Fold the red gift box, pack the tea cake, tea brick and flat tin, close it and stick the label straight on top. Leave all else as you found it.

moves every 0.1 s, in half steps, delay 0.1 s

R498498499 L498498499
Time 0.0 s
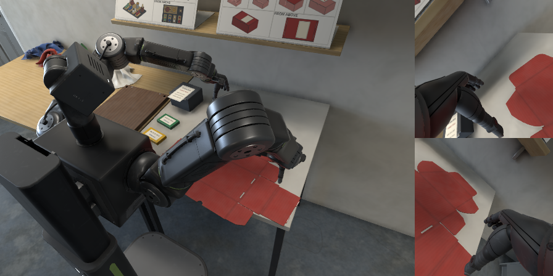C543 R549672392500600500554500584080t513490603i518589604m503590605r489590602l476588586e506572334 L501655476500600500446500416081t513510603i518411604m503410605r489410602l476412586e413599468

R498494499 L498494499
R498482499e501486503 L496484498e502486501
R496466498e502470501 L496468500e502470501
R496448498e501452503 L496448500e500454500
R496434498e493436510 L496432500e501444498
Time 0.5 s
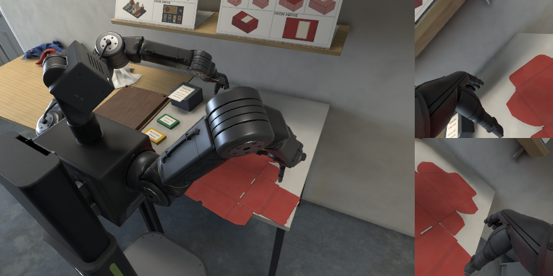C543 R549669392500600500553500584080t513490603i518589604m503590605r489590602l476588586e506568334 L501652476500600500446500416081t513510603i518411604m503410605r489410602l476412586e413595468

R497432501e495436511 L498432499e501442498
R497432501e495436511 L498432499e501442498
R497436501e499440506 L498438499e503444499
R498440499e501442503 L498440499e503444499
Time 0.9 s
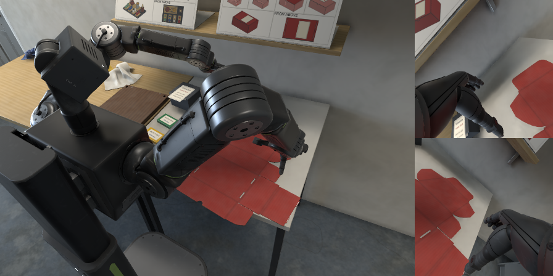C543 R549660393500600500554500584080t513490603i518589604m503590605r489590602l476588586e505560335 L501643476500600500446500416081t513510603i518411604m503410605r489410602l476412586e413588468

R496442498e504444502 L496444498e502444501
R496440498e504442502 L496442498e502442501
R496438498e504440502 L496438498e502440501
R498440499e506442501 L496440500e502440501
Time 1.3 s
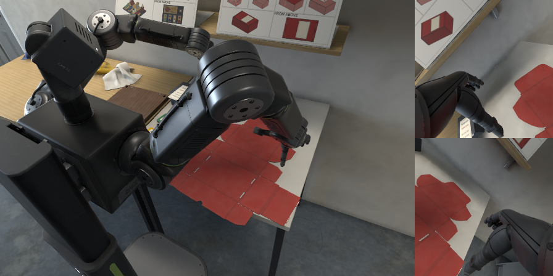C543 R549650392500600500554500584080t513490603i518589604m503590605r489590602l476588586e504549335 L501633476500600500446500416081t513510603i518411604m503410605r489410602l476412586e413577468

R498448499e514450493 L496448500e504444502
R498464499e515466491 L498464499e504458502
L498480499
hold
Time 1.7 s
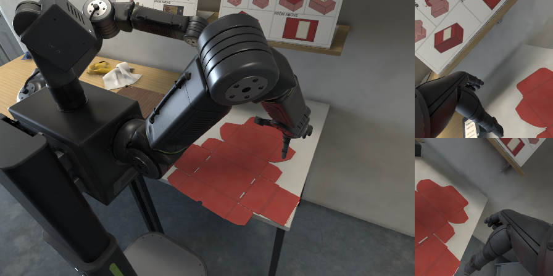C543 R549643392500600500554500584080t513490603i518589604m503590605r489590602l476588586e506543334 L501626476500600500446500416081t513510603i518411604m503410605r489410602l476412586e413570468

hold
L496496500
R496496500
hold
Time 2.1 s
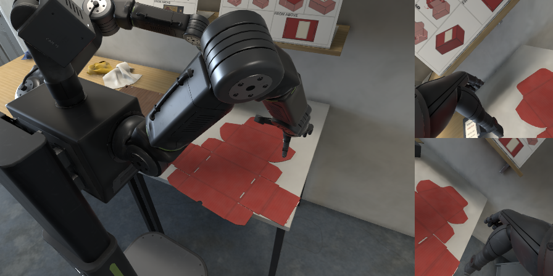C543 R549642392500600500554500584080t513490603i518589604m503590605r489590602l476588586e506542334 L501626476500600500446500416081t513510603i518411604m503410605r489410602l476412586e413569468

hold
B498498500
B493491502
B486482504
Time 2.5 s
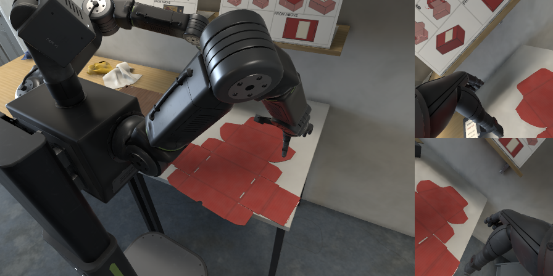C543 R549642392500600500554500584080t513490603i518589604m503590605r489590602l476588586e506542334 L501626476500600500446500416081t513510603i518411604m503410605r489410602l476412586e413569468

B479472506
B473464507
B468457509
B463452510
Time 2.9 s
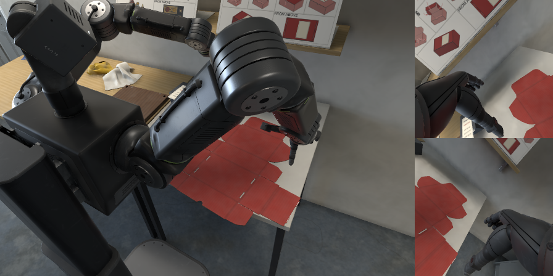C543 R552642382500600500552500585080t513490603i518589604m503590605r489590602l476588586e511542322 L503625465500600500448500415081t513510603i518411604m503410605r489410602l476412586e416569456

B460448510
B459446511
B460446511
B461448511
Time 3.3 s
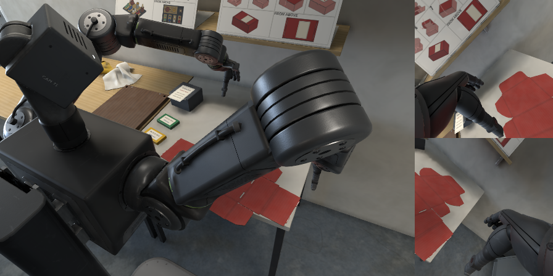C543 R563642359500600500549500587080t513490603i518589604m503590605r489590602l476588586e525542295 L511625440500600500451500413081t513510603i518411604m503410605r489410602l476412586e425569424

B464452509
B468458508
B474466507
B480474506
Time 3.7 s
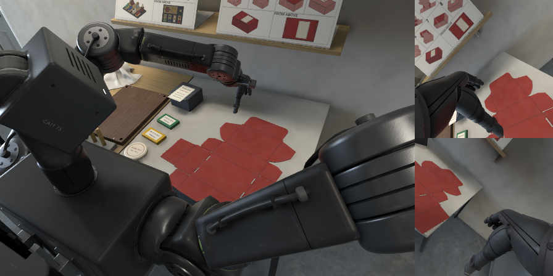C543 R572642340499600500547500588080t513490603i518589604m503590605r489590602l476588586e535542278 L518625420500600500453500412081t513510603i518411604m503410605r489410602l476412586e431569404

B487483504
hold
hold
hold
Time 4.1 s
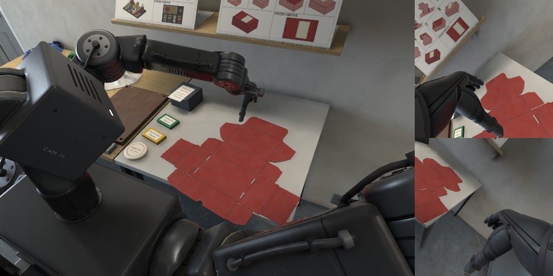C543 R575642334499600500546500589080t513490603i518589604m503590605r489590602l476588586e537542273 L520625414500600500454500411081t513510603i518411604m503410605r489410602l476412586e433569399

hold
hold
hold
hold
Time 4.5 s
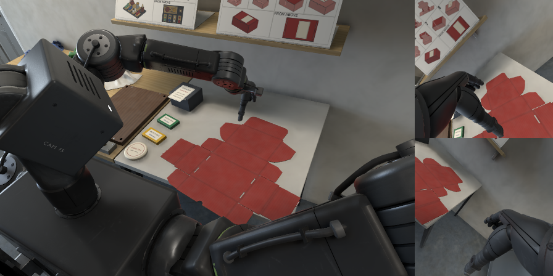C543 R574642335500600500546500589080t513490603i518589604m503590605r489590602l476588586e537542273 L519626415500600500454500411081t513510603i518411604m503410605r489410602l476412586e433569399

hold
hold
hold
L496504500497506501500
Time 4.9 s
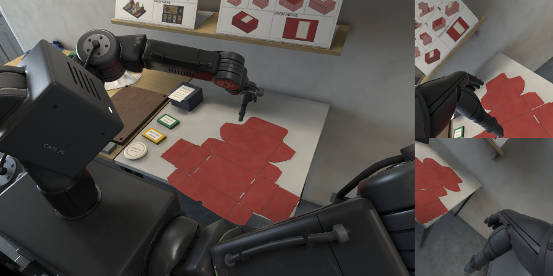C543 R574642335500600500546500589080t513490603i518589604m503590605r489590602l476588586e537542273 L519626415500600500454500411081t513510603i518411604m503410605r489410602l476412586e433569399

L492512507493514506500e492524516
L486524520489526510500e484546530
L476538537483536512500e475568544
L464556554481548513500e462588553
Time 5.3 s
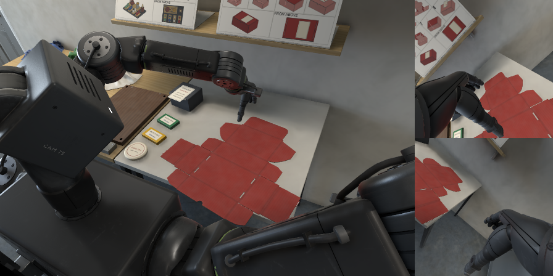C543 R575642335500600500546500589080t513490603i518589604m503590605r489590602l476588586e537542273 L519627415497600497449496414081t513510603i518411604m503410605r489410602l476412586e432572401

L450572570479556512500e450606556
L434590586480562510500e437622555
L414606601483566508500e425634549
Re503500503 L393624614487568505500e415640540
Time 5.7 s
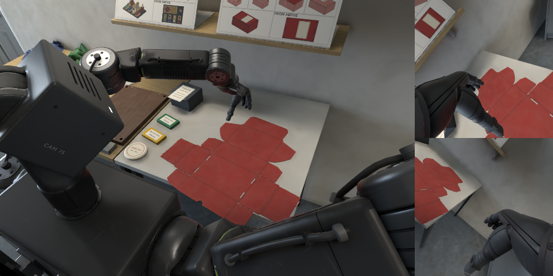C543 R575642335500600500546500589080t513490603i518589604m503590605r489590602l476588586e537542273 L511639426487598488426482436081t513510603i518411604m503410605r489410602l476412586e422591411

L371638617493566501500e408642528
L354648616497560501500e404636513
L344648604501554498500e404624502
L344642591504548500500e411606492
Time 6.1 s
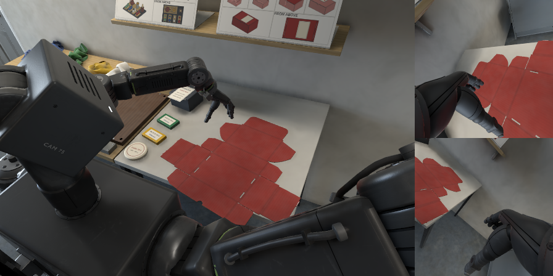C543 R574642335500600500546500589080t513490603i518589604m503590605r489590602l476588586e537542273 L492659444482598488409479465081t513510603i518411604m503410605r489410602l476412586e407612414

L354626574506540501500e424582489
L374604554508532502500e436564486
L404576537508524502500
L437546522
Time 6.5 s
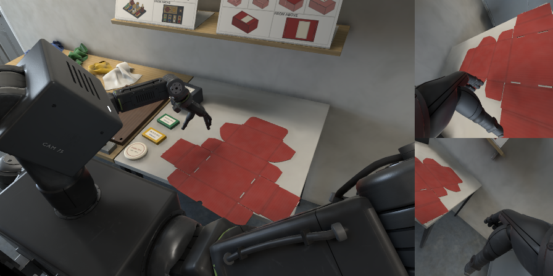C543 R574642335500600500546500589080t513490603i518589604m503590605r489590602l476588586e537542273 L471678455480598495403479485081t513510603i518411604m503410605r489410602l476412586e396623412

hold
L486508502
hold
hold
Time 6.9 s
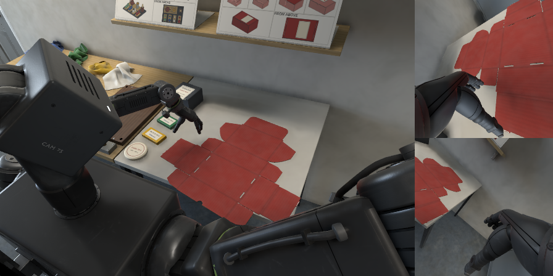C543 R574642335500600500546500589080t513490603i518589604m503590605r489590602l476588586e537542273 L465683457479598498403479489081t513510603i518411604m503410605r489410602l476412586e394625412

hold
hold
hold
L496496498
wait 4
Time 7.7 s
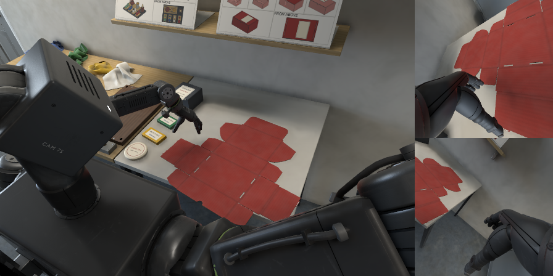C543 R574642335500600500546500589080t513490603i518589604m503590605r489590602l476588586e537542273 L465682457479598498403479489081t513510603i518411604m503410605r489410602l476412586e394625412

Li499500500m500504500r500501500
Li498500500m500524497r500515501l500505502
Li496500500m501545480r500541492l503528506
Li496500500m501546466r502553467l506550491
Lm501528462r502540457l506549467
Lr502517465l502528460
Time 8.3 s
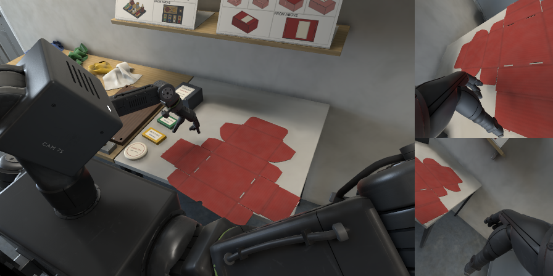C543 R574642335500600500546500589080t513490603i518589604m503590605r489590602l476588586e537542273 L465682457479598498403479489063t513510603i514411604m504458581r490460584l481451587e394625412

Ll501506474
Lm501501496r501501494l501498490
Lr500499496l501499497
R503498497501500498500
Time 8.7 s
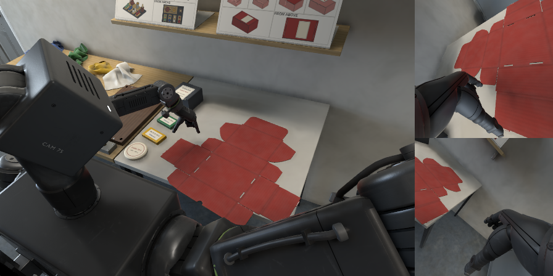C543 R574642335500600500546500589080t513490603i518589604m503590605r489590602l476588586e537542273 L465682457479598498403479489060t513511603i513412604m505463563r492467558l482467552e394625412

R515498496503502495500 Ll500500499
R535498490506504492500
R558500485509508486500
R581506478510512483500
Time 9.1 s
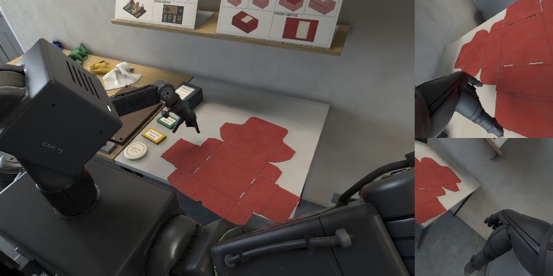C543 R578642335502600502547498588080t513490603i518589604m503590605r489590602l476588586e539545269 L465682457479598498403479489060t513511603i513412604m506464562r492466556l482467550e394625412

R597520472509514480500e548588421
R604538466505514480500e557616414
R601564467499514484500e565644416
R588594477493508490500e569668431 L499498497
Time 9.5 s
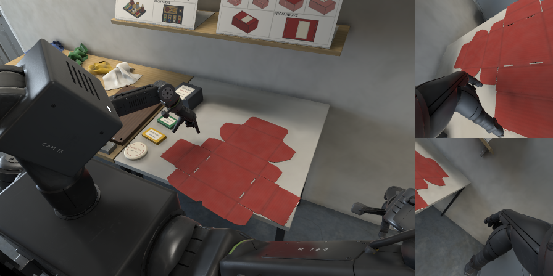C543 R593645331512599506552488584080t513490603i518589604m503590605r489590602l476588586e547559258 L465682457479598498403479489060t513511603i513412604m506464562r492466556l482467550e394625412

R565622497486500498500e572690454
R536644527480488506500e572706487
R500656566474472514500e570708525
R461654608471454520500
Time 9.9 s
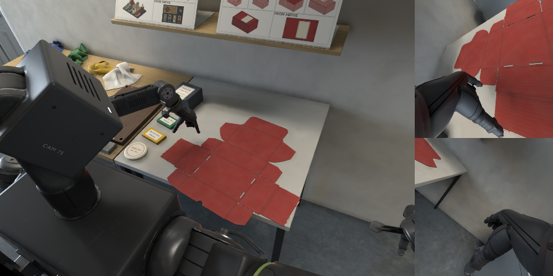C543 R603660329514599501554492584080t513490603i518589604m503590605r489590602l476588586e555580252 L465682457479598498403479489060t513511603i513412604m506464562r492466556l482467550e394625412

R427640645472436522500e557684610
R396614672474420523500e545660642
R373580690478408519500e532630665
R360544695483400514500e519596678
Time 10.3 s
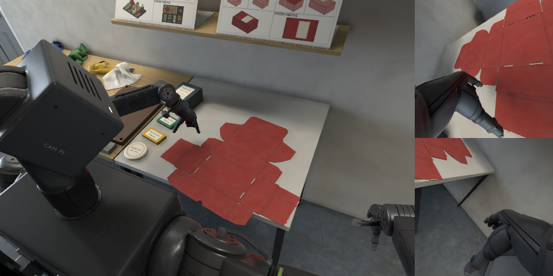C543 R593685350503599487523512597080t513490603i518589604m503590605r489590602l476588586e565615271 L465682457479598498403479489060t513511603i513412604m506464562r492466556l482467550e393625412

R356514685487398509500e506568679
R361490667490400507500e495542674
R371472646495408502500e486522659
R388464620497418501500e481506637
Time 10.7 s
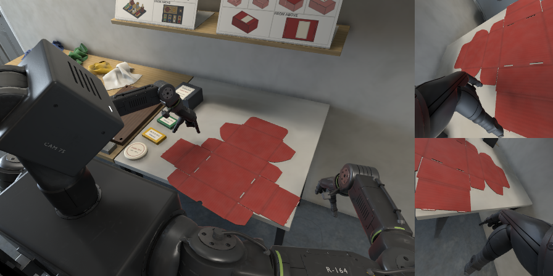C543 R575689375505598481476520595080t513490603i518589604m503590605r489590602l476588586e566623291 L465682457479598498403479489060t513511603i513412604m506464562r492466556l482467550e393625412

R406464593500434500500e480496610
R431470565501450498500
R456480539501470498500
R478488519501484498500
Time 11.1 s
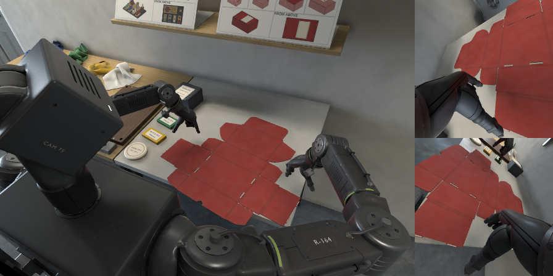C543 R558684393513598483440521577080t513490603i518589604m503590605r489590602l476588586e563623311 L465682457479598498403479489060t513511603i513412604m506464562r492466556l482467550e393625412

hold
hold
hold
hold
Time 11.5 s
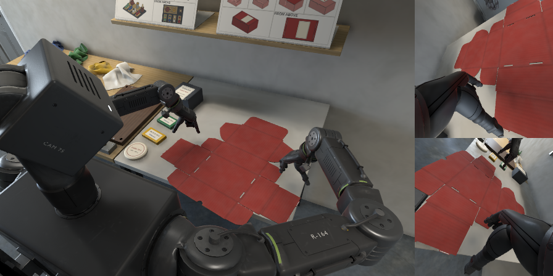C543 R557683394514598484436521574080t513490603i518589604m503590605r489590602l476588586e563623312 L465682457479598498403479489060t513511603i513412604m506464562r492466556l482467550e393625412

hold
hold
R497496497
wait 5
Ri499500500m500489500r500496501
Ri497500500m500467492r500476499l501487505
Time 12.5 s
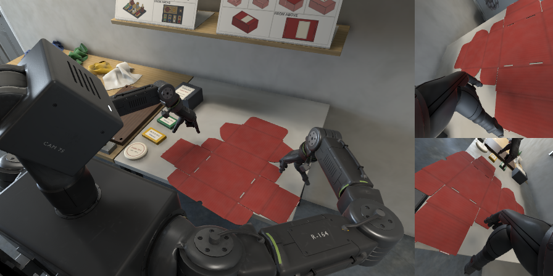C543 R556682394514598484436521574080t513490603i518589604m503588605r489589602l476588586e563623312 L465682457479598498403479489060t513511603i513412604m506464562r492466556l482467550e393625412

Ri496500500m501452473r501449481l504461502
Ri496500500m502460461r502450459l506447481
Rm502479466r503470456l504459462
Rl503483464
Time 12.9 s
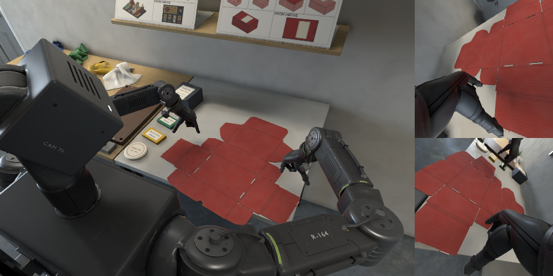C543 R556682394514598484437521574061t513490603i513588604m505538569r492534567l482534571e563623312 L465682457479598498403479489060t513511603i513412604m506464562r492466556l482467550e393625412

Rm500499493l501498482
Rl500501494
R497508497r500500498 L499508497
R497528497r500500499l500501498 L497528497
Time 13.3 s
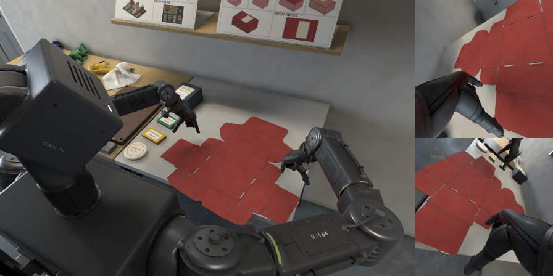C543 R556683394514598484437521574060t513489603i513588604m505537562r492534556l482533552e563623312 L465683457479598498403479489060t513511603i513412604m506464562r492466556l482467550e393625412

R498550495 L498550495
R498564495l501500499 L498564495
R498566495 L498568495
R495560496 L499560493
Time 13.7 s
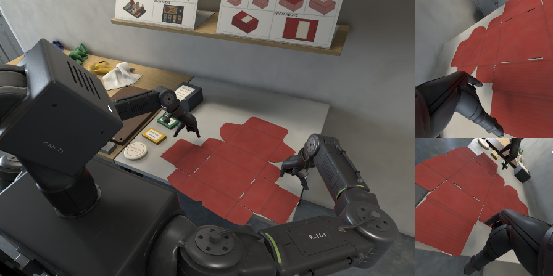C543 R556691393514598484437521574060t513489603i513588604m505537562r492534556l482533550e561626313 L465691457479598497403479489060t513511603i513412604m506464562r492466556l482467550e395629411

R492546494 L496546489
R485530493 L496528485
R480516491 L493516477501502498500
R477506487 L484506468500506500500
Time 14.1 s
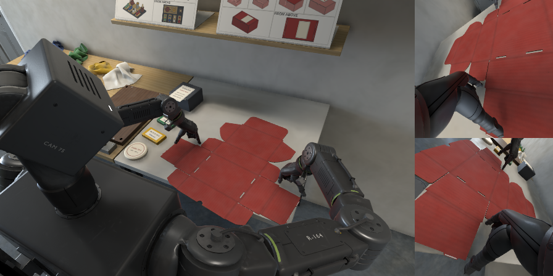C543 R555697393514598485437521575060t513489603i511587604m505537562r492534556l482533550e560629313 L465697455480598498403480489060t513511603i512412604m506464562r492466556l482467550e395632410

R475506482 L473506459500510500500
R472506479i503502500 L457504449499516502500
R470504473i503502500 L445504442499520502500i502501501
R467504472i504501500e508494484 L437504436499524502500i503502501
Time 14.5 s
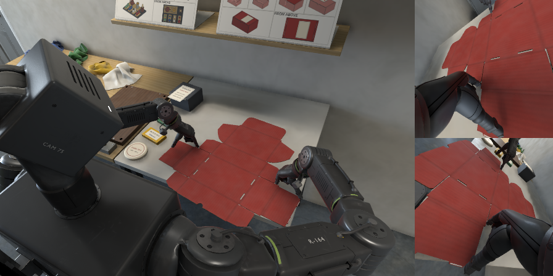C543 R552697390513598485437520575061t513489603i510589603m505537562r492534556l482533550e561629310 L460697449480598500402480495061t513511603i510410603m506464562r492466556l482467550e386632408

R467504472i505501500 L438504434499524502500e431494488
R470504475 L444504439497522503500i504503502e441490488
R475504478i505502500 L455504450497518503500i504504502
R482504483i505502500 L465504462497514503500i504504502
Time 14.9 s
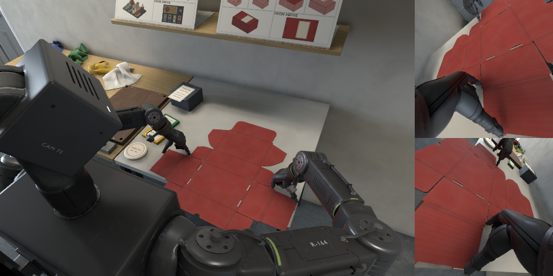C543 R547697387514598485437520575060t513489603i512588604m505537562r492534556l482533550e562628307 L452697440481598502402481506062t513511603i512409603m506464562r492466556l482467550e376631406

R486504487497500501500 L476504471498510504500i504504502
Ri505502500 Li504504502
Li504504502
Li504504502
